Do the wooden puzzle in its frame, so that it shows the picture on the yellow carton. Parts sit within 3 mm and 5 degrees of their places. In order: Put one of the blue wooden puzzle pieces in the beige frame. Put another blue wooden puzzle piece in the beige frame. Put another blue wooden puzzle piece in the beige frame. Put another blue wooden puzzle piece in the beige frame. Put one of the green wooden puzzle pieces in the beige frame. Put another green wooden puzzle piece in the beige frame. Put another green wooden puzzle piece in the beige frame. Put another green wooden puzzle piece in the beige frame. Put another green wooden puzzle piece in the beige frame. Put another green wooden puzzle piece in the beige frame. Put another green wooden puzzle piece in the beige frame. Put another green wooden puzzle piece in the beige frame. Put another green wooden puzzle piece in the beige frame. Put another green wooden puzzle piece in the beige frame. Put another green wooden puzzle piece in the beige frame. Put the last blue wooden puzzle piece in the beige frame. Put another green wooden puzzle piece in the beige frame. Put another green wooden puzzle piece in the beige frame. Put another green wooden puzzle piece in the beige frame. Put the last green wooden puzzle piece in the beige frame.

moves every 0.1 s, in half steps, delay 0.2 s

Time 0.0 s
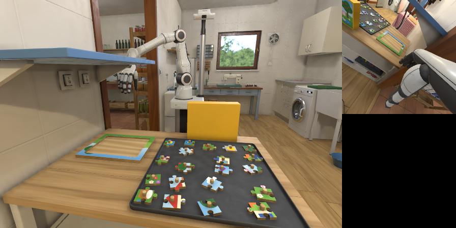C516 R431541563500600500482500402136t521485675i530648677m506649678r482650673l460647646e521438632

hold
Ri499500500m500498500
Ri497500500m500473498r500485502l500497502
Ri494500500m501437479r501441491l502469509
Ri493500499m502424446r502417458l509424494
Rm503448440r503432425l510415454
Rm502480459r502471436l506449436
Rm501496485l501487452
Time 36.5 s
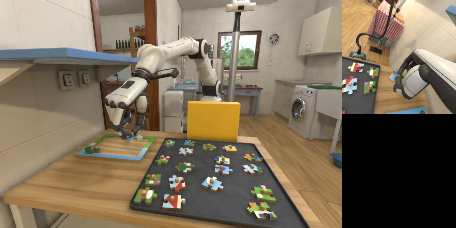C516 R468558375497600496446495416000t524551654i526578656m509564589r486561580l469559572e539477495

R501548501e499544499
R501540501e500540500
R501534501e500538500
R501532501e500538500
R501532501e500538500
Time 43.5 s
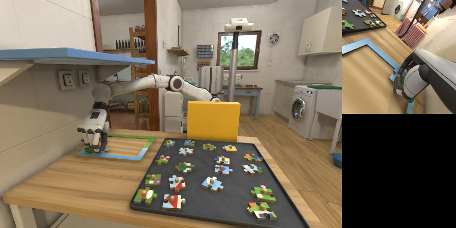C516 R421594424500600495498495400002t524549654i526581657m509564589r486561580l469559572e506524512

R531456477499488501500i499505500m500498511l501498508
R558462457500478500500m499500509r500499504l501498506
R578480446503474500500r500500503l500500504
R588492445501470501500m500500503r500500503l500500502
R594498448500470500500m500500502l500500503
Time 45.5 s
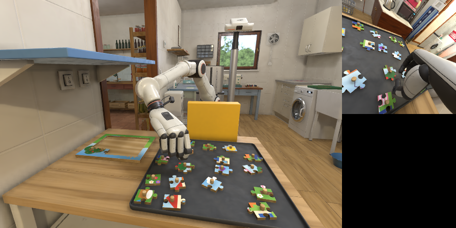C516 R508585390503600496564495423010t524544655i525589657m509561605r486557594l470556585e539503499

R601498477500494500500
R599498477499494499500
R581500479
R564506484499498499500
R536514491
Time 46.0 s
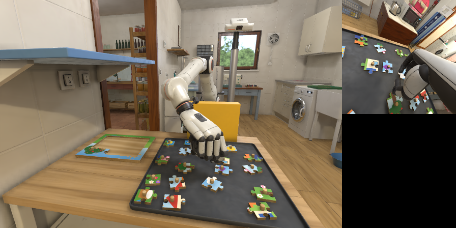C516 R535585384503600496569495428010t524544655i525589657m509561605r486557594l470556585e550498498

R511520498
R501516501
hold
hold
hold
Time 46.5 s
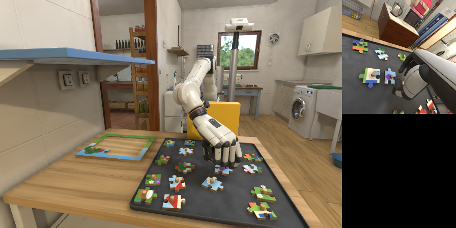C516 R545589381503600496570495428010t524544655i525589657m509561605r486557594l470556585e553498497

hold
hold
R499498501
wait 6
R508512512t500505500i500495500
R516524520501500499500
R518526522i501495500
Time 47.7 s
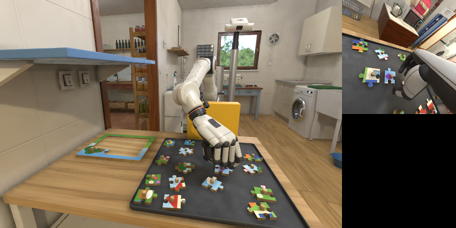C516 R545589382503600495570494428010t524544655i525589657m509561605r486557594l470556585e553498497

R512518516t500503500i501495500
R507508510i501495500
Rt500503500i500495500
Rt500504500i500495500
Rt500500499i500499499
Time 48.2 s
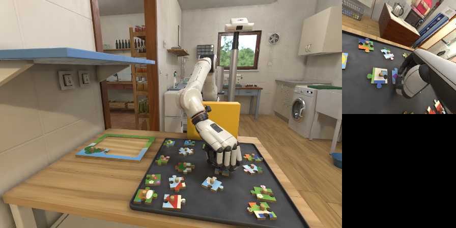C516 R548595385504600496570494428000t524550655i526581657m509561605r486557594l470556585e554496499

Rt501502498i501497498m500500499r500500499l500500499
Rt501505496i501494496m500500496r500500496l500500496
R500494500t501507496i501493496m500500495l501500496
R500476500m500500495r500500496l501501496
R496456504500504500500t500507498i501493497m500500495r500500496l501501496
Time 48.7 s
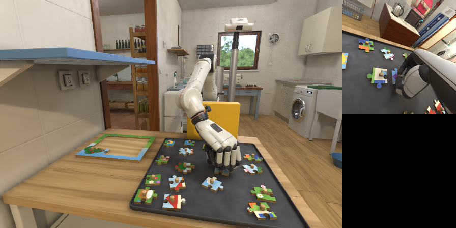C516 R548595385504600496570494428000t525551654i526579656m509562602r486557591l470556582e554496499

R471450513500524500500m500500496r500500496
R444460522500542500500m500500496r500501496l500501497
R430476527500552500500m500500496r499501496l500501497
R425488528500556500500t501506497m500500496r499501496l500501497
R428494528500556500500m500501496r499501496l500501497
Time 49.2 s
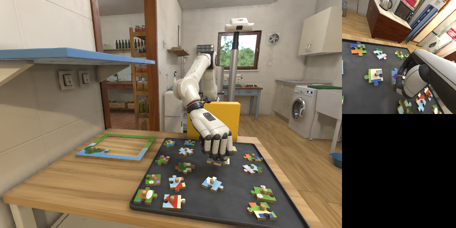C516 R539585388503600496552494415000t524552654i526579656m509562595r486558585l470558577e555491505

R425494528499558501500
R425496528500558503500m500502498r500502498l500501498
R427496530500558503500
R431496526501554504500
R433496524501552504500
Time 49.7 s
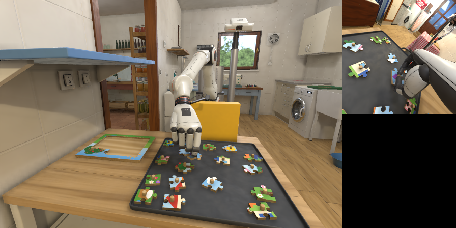C516 R519584395502600494500494400000t524552654i526579656m509563590r486560580l469559573e557485517

R437496523500548503500
R440498523500546503500
R443498523503544503500
R443498523503544503500
R441498522503546503500
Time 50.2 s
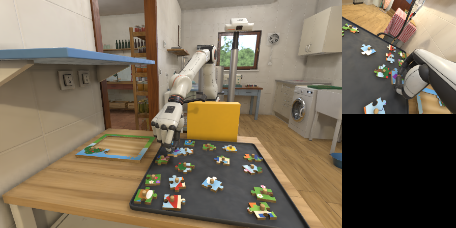C516 R501583401499600494455494411000t524552654i526579656m509564589r486560580l469559572e559483521

R438498522501548504500
R430498524501554504500
R427500527503556503500
R424500527503558503500
R424500527503558503500
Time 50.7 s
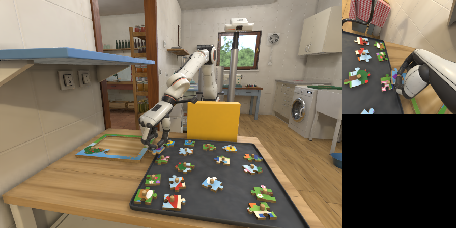C516 R484583407497600496420495441000t524552654i526579656m509564589r486560580l469559572e557484519

R423502528503558503500
R424502527503558503500
R425502526503558503500
R427504527503558503500
R425506528503558503500
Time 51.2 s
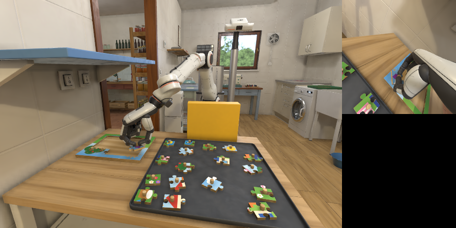C516 R462583414496600498400495491000t524552654i526579656m509564589r486560580l469559572e550490510

R425504528501558501500
R428506526503554500500
R434508523503550500500
R444512519503544500500
R463518516501532501500
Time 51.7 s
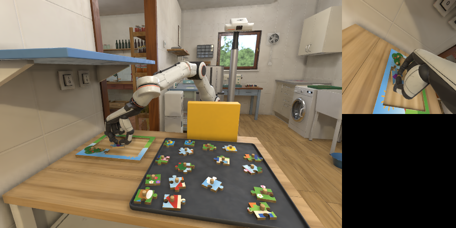C516 R442584421495600501410495543000t524552654i526579656m509564589r486560580l469559572e538506496

R480526511501516501500
R494526505501506501500
R500520503
R503514500
hold
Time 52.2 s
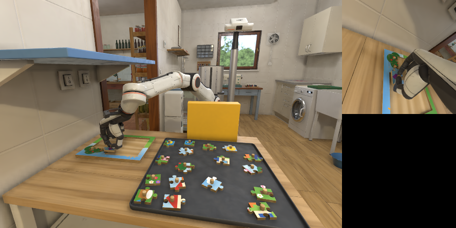C516 R434590423495600503420494560000t524552654i526579656m509564589r486560580l469559572e529521489

hold
hold
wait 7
R503498503500502500500
R503498503500506500500
R501500501500506500500
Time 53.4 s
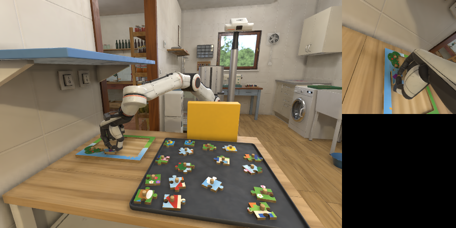C516 R435592423495600503420494560000t524552654i526579656m509564589r486560580l469559572e529521488

R503506500
R501508501
R501506501
R501506501
R501506501
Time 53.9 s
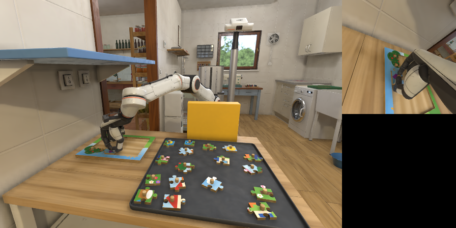C516 R435593423495600504422494563000t524552654i526579656m509564589r486560580l469559572e528524487

R501506501
R503504503
R503502503
R501498501
hold
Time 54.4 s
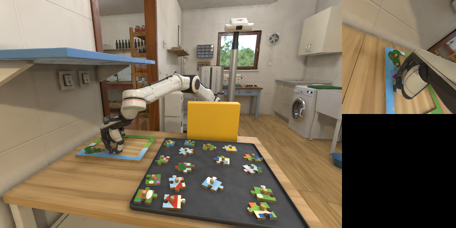C516 R435595423495600503422494563000t524552654i526579656m509564589r486560580l469559572e528524487

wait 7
R503496500t501503499i501497498
Rt500501500i500499500
R501496501t500499500i500501500
R501496501t500498500i500501500
R501494501t500498499i500502499
R501490501t500497499i499503499
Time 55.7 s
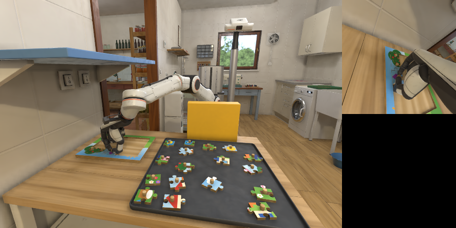C516 R435595423495600504422494563000t524550654i526580657m509564589r486560580l469559572e528524487

R501476501t500494500i499508500m500499506r500500504l501498504
R507460499t500496501m500499508r500498505l500498504
R535454484500494500500m500500508r500496506l501497508
R566460468500486500500m500500508r500498507l500499505
R588474457500484500500m500500503r500499506l500500504
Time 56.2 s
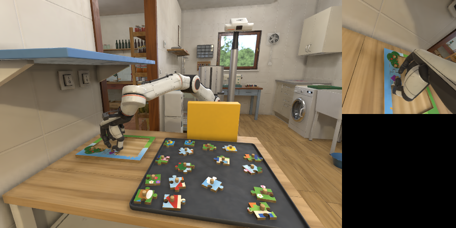C516 R435590423495600503422494563009t524545654i525588656m509563595r486559583l469558575e529523488

R595484453500482500500m500500503r500501505l501500502
R595492450500482500500m500500503r500500503l501500502
R592494452500482500500r500500503l501500502
R597494451501482499500l500500502
R597494451500482497500m499499502l500499502
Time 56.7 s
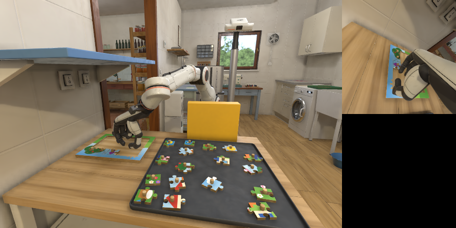C516 R457584411494600503414494550010t524544655i525589656m509563603r486557592l470556582e541511488

R594496451499482499500
R592498452499482499500
R597498451499480499500
R595500453499480499500
R595500453499482499500
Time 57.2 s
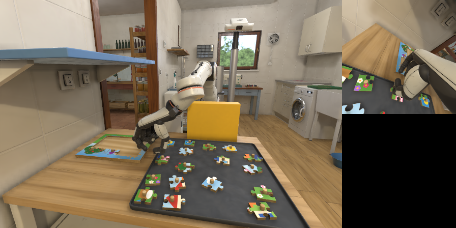C516 R483583398494600502406494534010t524544655i525589656m508562605r486557594l469555584e553507487

R591500454501482499500
R594502451501482499500
R591504451499482499500
R592504452499482499500
R591504454499482499500
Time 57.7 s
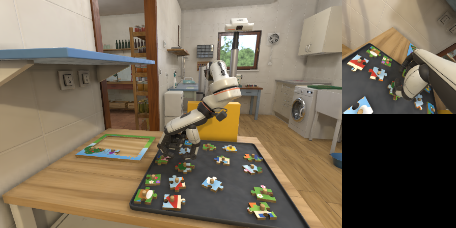C516 R510583384494600502402494517010t524544655i525589656m508562605r486557594l469555585e564507484

R578508460499484499500
R555512471499488499500
R530516483499492499500
R512522495
R501514501
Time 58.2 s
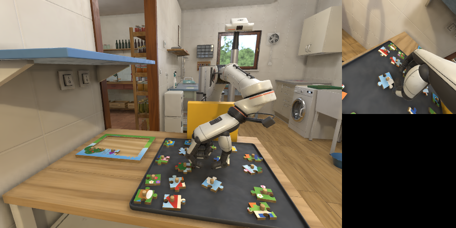C516 R532586373493600501400493502010t524544655i525589656m508562605r486557594l469555585e573511480

R500504503
hold
R499498501499500499500
hold
hold
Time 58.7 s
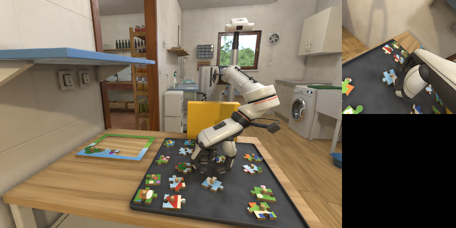C516 R534589372494600501400494501010t524544655i525589656m508561605r486557594l469555585e573512479

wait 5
R497498503
hold
R497498503
hold
hold
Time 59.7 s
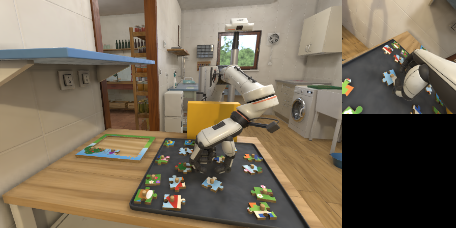C516 R533589372495600500400495501010t524544655i525589656m508562605r486557594l469555585e573512480

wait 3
R499512490t500505500i500495500
R499524479
R501528477i500495500
R499516484t500503500i500495500
R499506493i500495500
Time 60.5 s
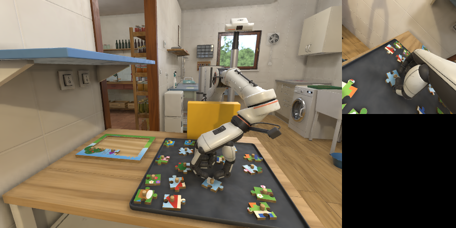C516 R533593369495600500400495501004t524549655i525585657m508561605r486557594l469555585e573515477

Rt501503500i501495500
R500498503t500503500i501494500l501500500
R500498503t500499499i500499499
Rt500502498i500497497m500501499r500500498l501500499
Rt501505497i501495496m501500495r500500496l501500496
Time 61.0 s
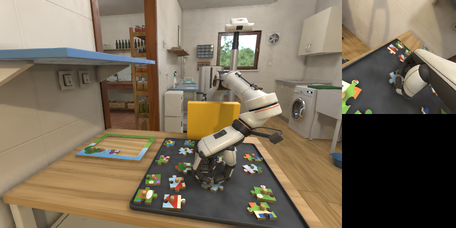C516 R533595367494600500400494501000t524551655i526580658m508561605r486557594l470555585e573519475

R500494503t501507497i501494497r500500496
R500476503m500500495r500500496l501501496
R493456501500498500500t501507498i501494498m500500495r500500496l501501496
R461452490500484500500r500500496
R426464482500470500500i501493497m500500496r500501496l500501497
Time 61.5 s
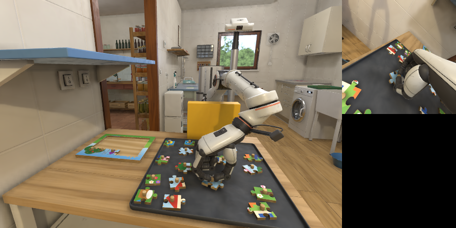C516 R533592367494600500400494500000t524552654i526579656m509562599r486557589l471556580e573518475

R403480481499462499500m500500496r500501496l500501497
R394490483497456500500
R390496487497452500500m500501496r499501497l500501497
R391498495497450500500
R389498504496446501500m500501497r499502498
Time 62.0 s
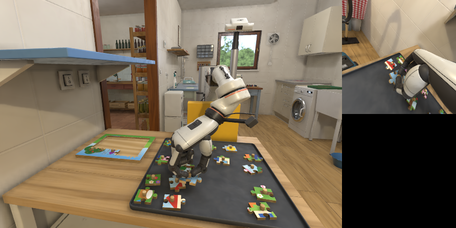C516 R511585362495600500405495469000t524552654i526579657m509562593r487557583l470558575e564514479

R392498513496444501500m500501498r500502498l500501499
R404496521494450500500
R417498525496454498500r500502499
R427496530497456500500
R436496534496460501500
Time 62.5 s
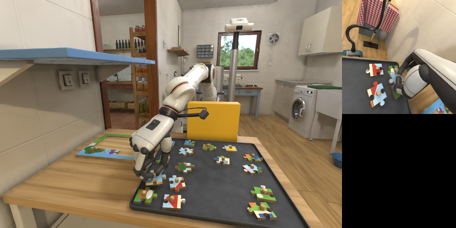C516 R484586364497600498431496427000t524552654i526579657m509564589r486560580l469559572e548510486

R441496539494460500500
R442496546496460498500
R443498553499458499500
R447498557499458499500
R448498567499456499500
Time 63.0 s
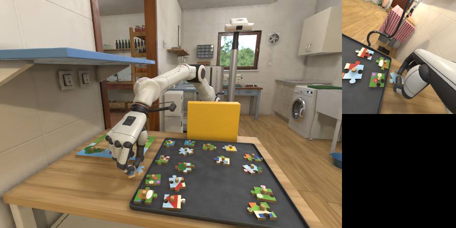C516 R467585374497600496464495407000t524552654i526579657m509564589r486561580l469559572e536510493

R450498579499452499500
R453498590497450497500
R458498596500450497500
R464500605502450496500
R471500606502452496500
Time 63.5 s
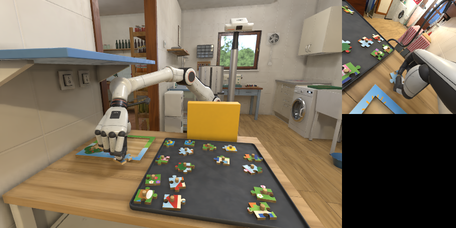C516 R453585394499600494507494400000t524552654i526579657m509564589r486561580l469559572e523514500

R478502597503460497500
R487506577503470497500
R494514552503480497500
R499526528503490497500
R504528510
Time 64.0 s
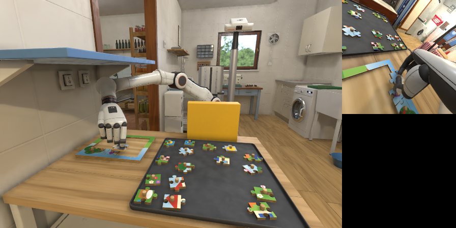C516 R446586417501600494543494410000t524552654i526579657m509564589r486561580l469559572e512520507

R506520503
R504508502
R501502501
hold
hold
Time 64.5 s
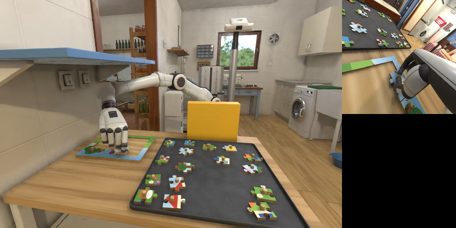C516 R446592420503600495545494411000t524552654i526579657m509564589r486561580l469559572e511522508

hold
hold
hold
R506496500
hold
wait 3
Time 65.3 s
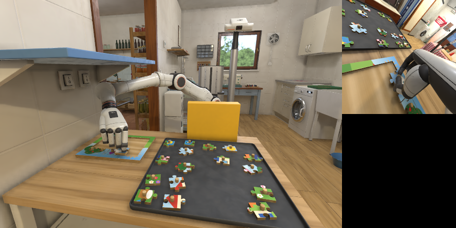C516 R446592419503600495545495411000t524552654i526579657m509564589r486561580l469559572e511522508

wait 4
R503502500
R503506500
R501508501
R501506501
R503506503
R504506502
R501504501
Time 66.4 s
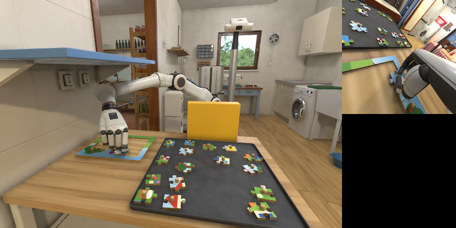C516 R446593419503600495545495411000t524552654i526579657m509564589r486561580l469559572e511522507

R501502501
R501502501
R501504501
R501498501
hold
hold
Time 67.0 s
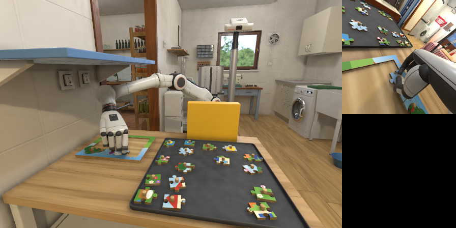C516 R446595419503600495545494411000t524552654i526579656m509564589r486561580l469559572e510522507

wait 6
R501496501t501503499i501497499
Rt501500500i500499500
Rt500499500i500501500
R503496503t500499500i500502500
R503494503t500498499i500502499
R501490501t500497499i500502499
R503478500t500493500i499507500m500499506r500499502l501498503
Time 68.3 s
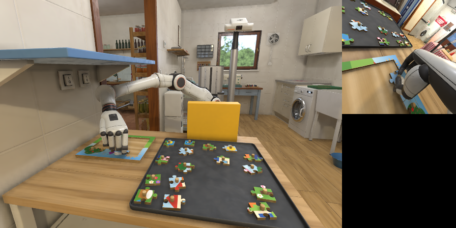C516 R446595419503600495545495411001t525550655i526581657m509564589r486561580l469559572e510522507

R502466496500502500500t500496500m500499508r500497509l501496505
R492452477500512500500t500498501m499501510r500499507l501497507
R483450453500524500500m499500509r500499504l500499505
R487464433500536500500m500499507r500500503l500500503
R496484422499544501500m500499505l500500502
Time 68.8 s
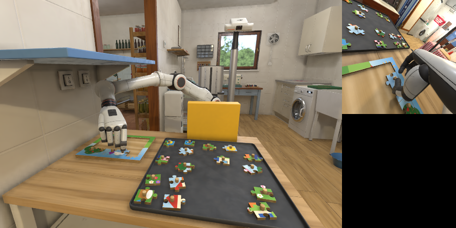C516 R445588417503600495541494409010t525545654i525588657m509563597r486558587l470556578e511523507

R516494420499548501500r500500503l501500502
R534500425497548503500r500500503l501500503
R543502444497540506500m500500501
R544504459498530504500r500499502l500500502
R536506474497520503500r500499502
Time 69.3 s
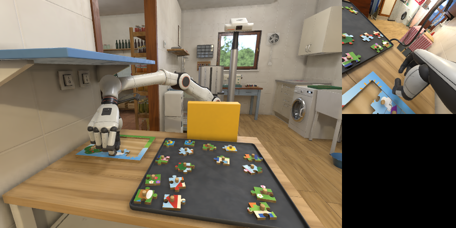C516 R447584397502600496503496400009t524545655i525589657m509562605r486558591l470556582e518519501

R526504484497514503500
R516500494
hold
hold
hold
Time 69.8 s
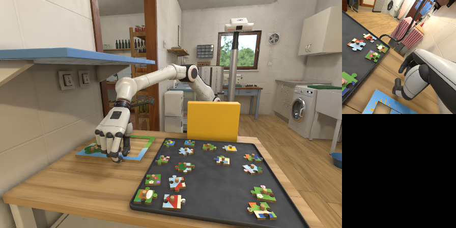C516 R455585390500600494485494401009t524545655i525589657m509562605r486557594l470556584e527509501

hold
hold
R499500501
hold
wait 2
B500501500
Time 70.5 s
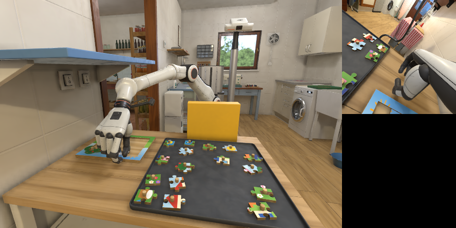C516 R455586390499600494485494401009t524545655i525589657m509562605r486557594l470556584e527510501

B500510499
B500525499
B501537498
B501540498
B501532498
B500517500
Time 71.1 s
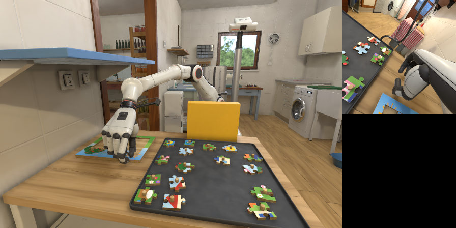C516 R463586389500600494485494401009t524545655i525589657m509562605r486557594l470556584e536509499

hold
hold
hold
hold
hold
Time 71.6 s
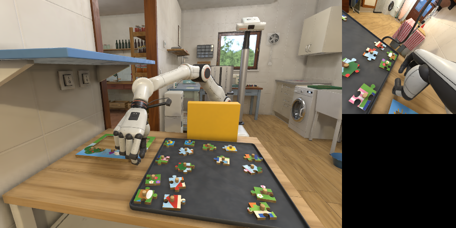C516 R471586387499600494484494401009t525545655i525589657m509562605r486557594l470556584e544509498

hold
hold
R513496505500512500500
R524492505500526500500
R534490507499536501500
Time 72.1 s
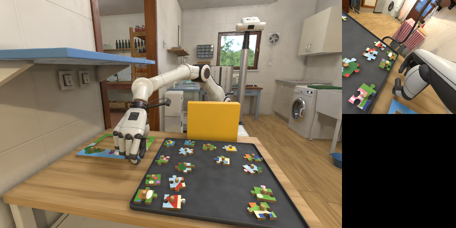C516 R471586387499600494483494402009t524545655i525589657m509562605r486557594l470556584e544509498

R538492508501542501500
R539492510501542501500
R538492506501540501500
R537492507501538501500
R537494507501538501500
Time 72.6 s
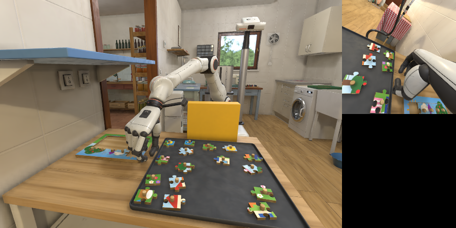C516 R480584389498600494449494414009t525545655i525589657m509562605r486557594l470556584e556498502

R537494507501540501500
R534496507501540501500
R537496507503542500500
R544496509503548500500
R548498510501554501500
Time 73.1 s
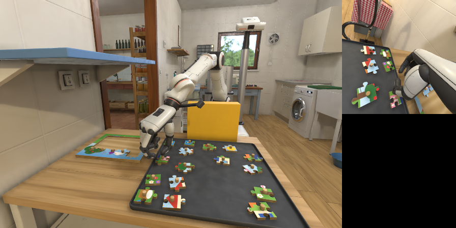C516 R489583391496600495422494438009t525545655i525589657m509562605r486557594l470556584e566492504

R549498509503558503500
R552498509504560502500
R551502510503560500500
R551504510503560500500
R552506509504560499500
